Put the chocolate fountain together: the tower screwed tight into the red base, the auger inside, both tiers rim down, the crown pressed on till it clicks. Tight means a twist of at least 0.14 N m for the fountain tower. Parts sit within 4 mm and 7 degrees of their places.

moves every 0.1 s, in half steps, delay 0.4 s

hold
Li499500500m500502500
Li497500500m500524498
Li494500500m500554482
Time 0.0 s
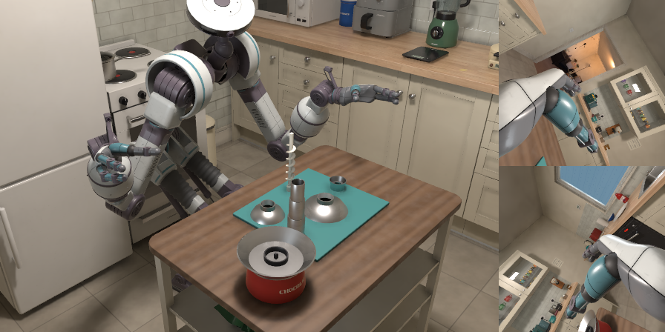C529 R426652529590487458457491410119t521486652i530630654m506630655e378758641 L605658650515482403401498485119t521513652i530370654m506370654e534760758

Li493500499m502565454
Lm503545450
Lm502518466
hold
Lm500502492
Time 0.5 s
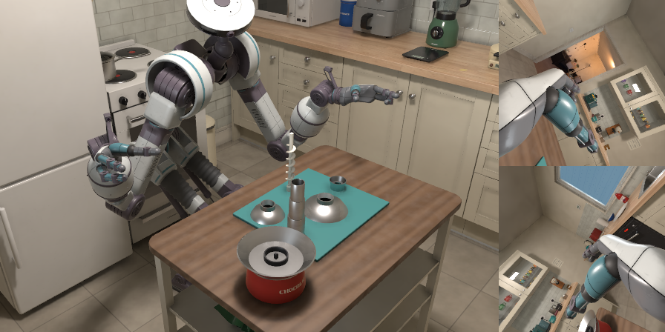C529 R426652529590487458457491410119t521486652i530630654m506630655e378758641 L605658650515482403401498485094t521514652i524372654m506427632e534760758

Lm500501494
R500498500 L500496500m500500496e495500492
R500490500e497490501 L500490500e483498478
R500482500e496482500 L500480500e474494467
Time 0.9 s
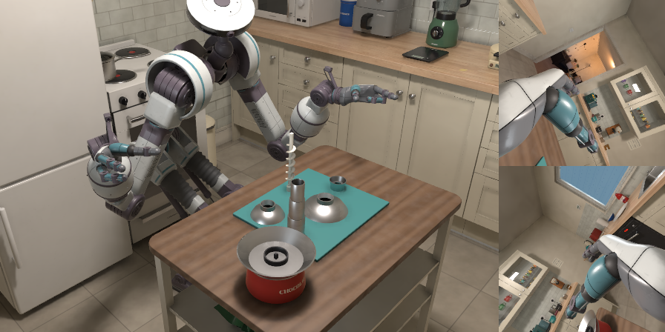C529 R426652529590487458457491410119t521486652i530630654m506630655e378758641 L605658650515482403401498485083t521514652i522374654m508446597e534760758

R497474501e496474500 L498472499e473484464
R497466501e498468499 L497464501e473474464
R500456500e499462494 L499456502e475468465
R502450501e498458489 L500448500e480462464
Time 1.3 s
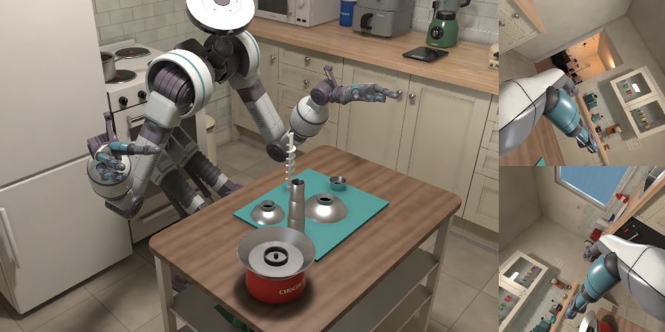C529 R426650529590487458457491410119t521486652i530630654m506630655e377756641 L605656650515482403401498485083t521514652i522374654m508446593e531760754

R500448500e497458486 L500446500e485460464
R500450500e498460489 L500450500500500500500e486460470
R500456500498500499500e502462494 L500456500e485462479
R500458500e502464497 L500458500e487462483
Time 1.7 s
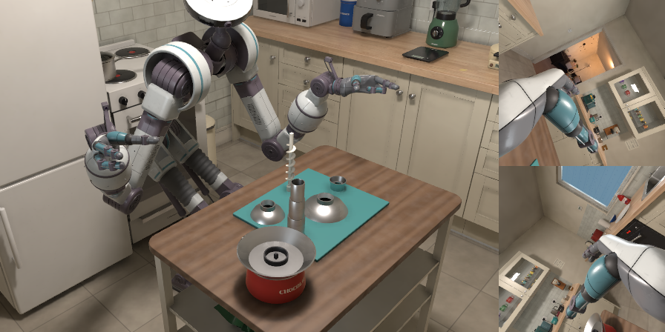C529 R426641529590487458457491410119t521486652i530630654m506630655e377748639 L605646650515482403401498485083t521514652i522374654m508446593e526753746

R500458500e502462494 L500456500e490460482
R500458500e503462495 L500458500e488460485
R500458500e506462494 L501458498e486460484
R500456500e507462493 L500456500e489458484
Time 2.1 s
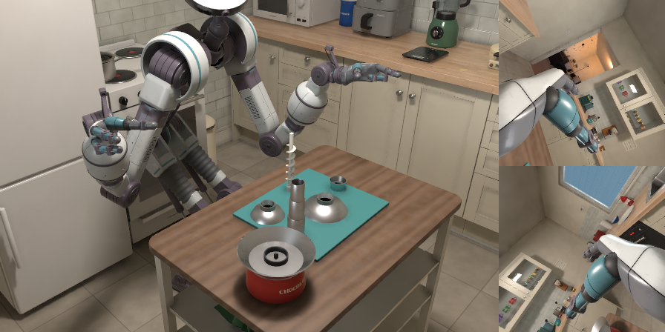C529 R425631529590486458457491410119t521486652i530630654m506630655e377739637 L605636650515482403401498485083t521514652i522374654m508446593e524744741

R500458500e506462494 L500456500498500499500e489458488
R500456500e506462494 L500454500e490456486
R499458502e507462497 L499456502e489456488
R499460502e507462500 L499458502e488456490
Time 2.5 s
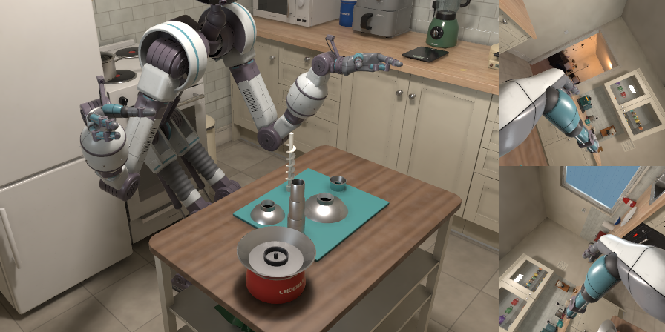C529 R425621529590486458457490410119t521486652i530630654m506630655e378731636 L605626650515482403401498485083t521514652i522374654m508446593e522735738

R500458500501500498500e508462498 L500456500e488454490
R500454500e509460494 L500452500501500498500e489452488
R500458500e511460498 L498456499e485452490
R498456499e511460498 L498456499e485452490
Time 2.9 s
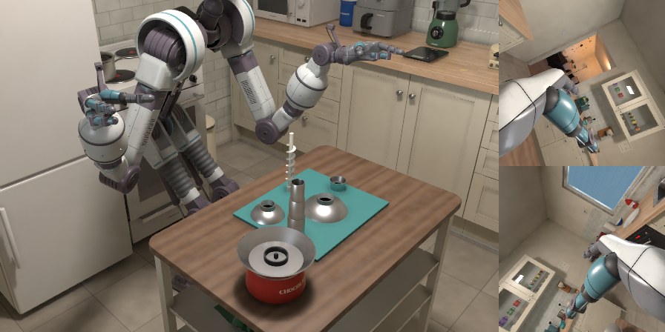C529 R425612529590486458457490410119t521486652i530630654m506630655e379723635 L605617650515481403401499485083t521514652i522374654m508446593e519725735

R497456501e511460498 L499454502e484450492
R499458502e513460501 L499456502e483450494
R500460500500500500500e515460502 L500458500e482450495
R500456500e515460498 L500456500e480448494
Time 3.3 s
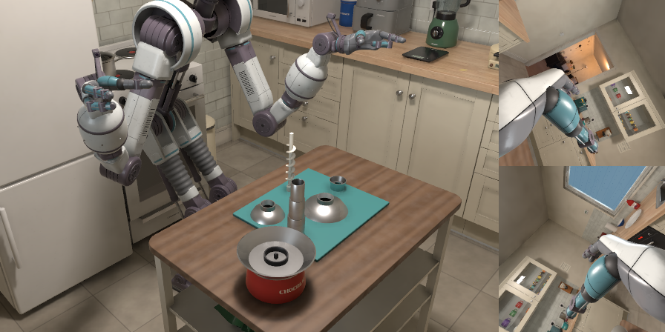C529 R425602529590486458457491410119t521486652i530630654m506630655e381714634 L605607650514481403401500485083t521514652i522374654m508446593e516715733

R500458500e517460499 L500458500e477448495
R502458501e518460497 L500460500e475448494
R502462501e520462498 L500466500e473450494
R503470499e521466504 L501476498e469454500
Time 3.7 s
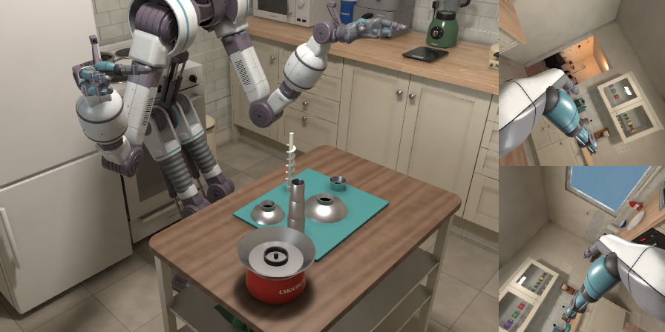C529 R425593529590485458457491410119t521486652i530630654m506630655e385705634 L604597651515481403401500485083t521514652i522374654m508446593e513703732

R504480498501500503500e521470508 L503488499501500503500e468460501
R504490498e514482504 L503498499e473474494
R504500498e504492500 L504508498502498504500e482492491
R502504497502500501500e498500496 L504512498e492502490
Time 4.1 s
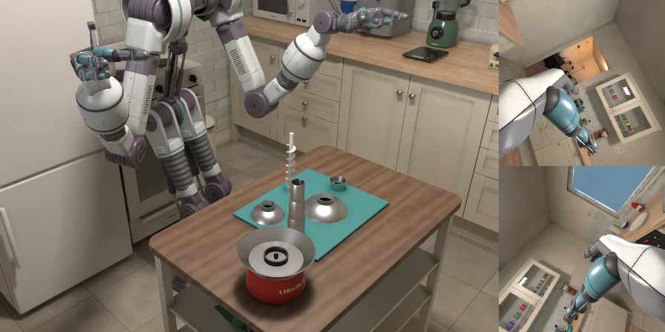C529 R425585529590485458457491410119t521486652i530630654m506630655e389697634 L604589650515481403401500485083t521514652i522374654m508446593e507692731

Re500500493 Le503500492
hold
hold
hold
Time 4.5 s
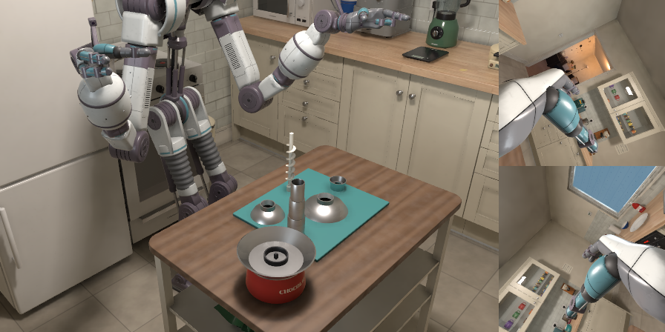C529 R426585528590487458457491410119t521486652i530630654m506630655e391695635 L605591650516483403401497485083t521514652i522374654m508446593e503690730

R499498502 B500497496
B501492489
B501485481
B501479474
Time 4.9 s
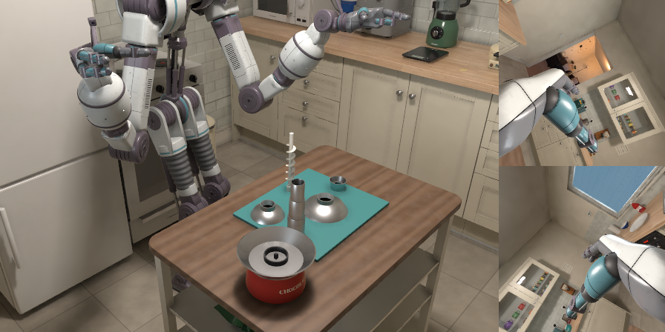C529 R426584529590487458457491410119t521486652i530630654m506630655e391695634 L605590650516483403401498484083t521514652i522374654m508446593e503689730

B501474467
B502470461
B502467457
B501466456
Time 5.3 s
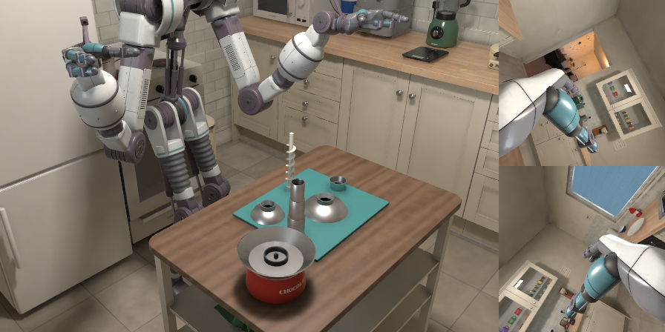C529 R414584525587487453452491413119t521486652i530630654m506630655e385695632 L600590637511482402401497490083t521514652i522374654m508446593e501689721

L498498499 B501465455
B501466456
B501468458
B501471463
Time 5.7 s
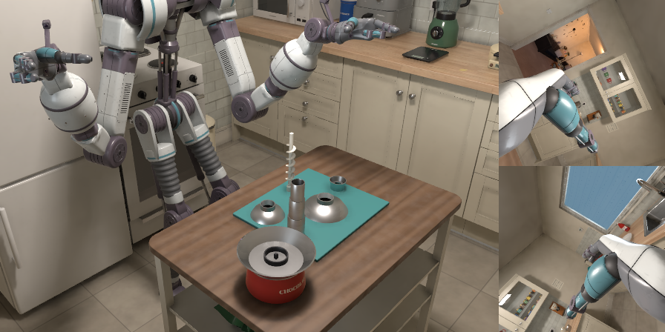C529 R383584516581487443441491419119t521486652i530630654m506630655e367695626 L581590604498483402400498502083t521514652i522374654m508446593e494689700

B502475468
B501481475
B501487482
B501493490
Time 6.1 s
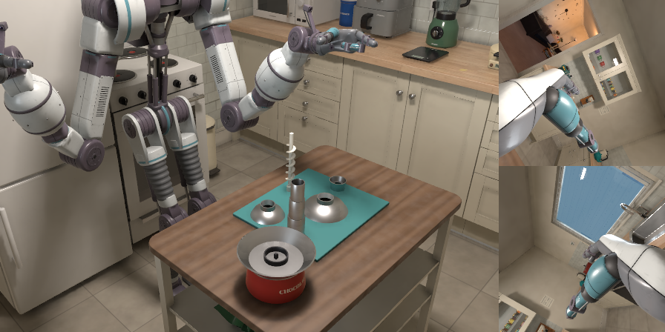C529 R351584511573487433432491427119t521486652i530630654m506630655e349695623 L558590573486483403401498515083t521514652i522374654m508446593e485689680

hold
hold
hold
hold
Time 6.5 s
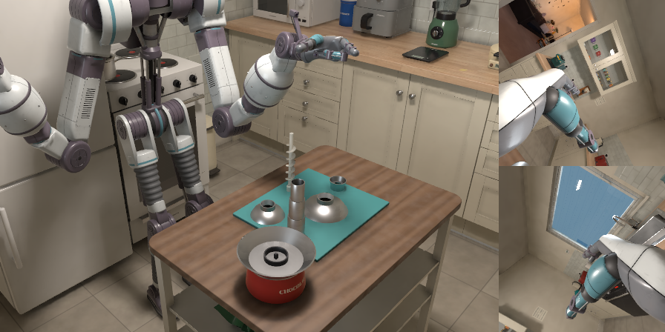C529 R336584510569487429428491431119t521486652i530630654m506630655e341695622 L547590561480483403402498520083t521514652i522374654m508446593e480689672

hold
hold
hold
hold
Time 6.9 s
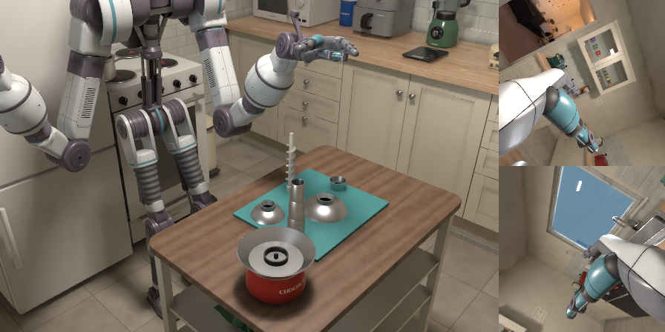C529 R337584511569487429428491431119t521486652i530630654m506630655e342695622 L548590562480482404402498520083t521514652i522374654m508446593e480689672

R517506504497496505500t500501501i500499501m500498500
R536514506491488511500t500505501i500495501m500495500 L500500500
R562524511487480517500t500508501i500492501m500492500
R581532514482474521500t500510501i500492500m500490500
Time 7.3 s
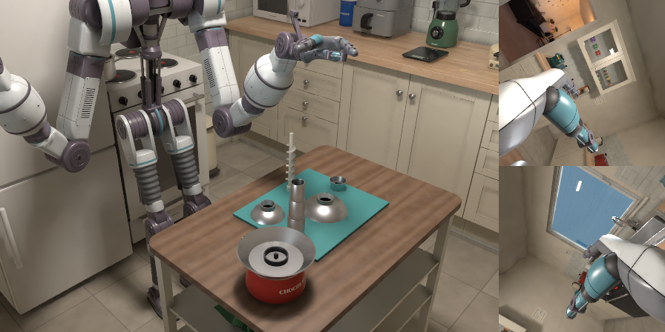C529 R337584511569487429428491432119t521486652i530630654m506630655e342695622 L547590561480482404402498520083t521514652i522374654m508446593e480689672

R596536516478470527500t500511500i500496498m500489500
R605538517477468528500t500508500i500497498m500489500
R608538517475466529500i500496499m500490500e445484541
R608540517475466529500t500502499i500493500m500490500e449482520
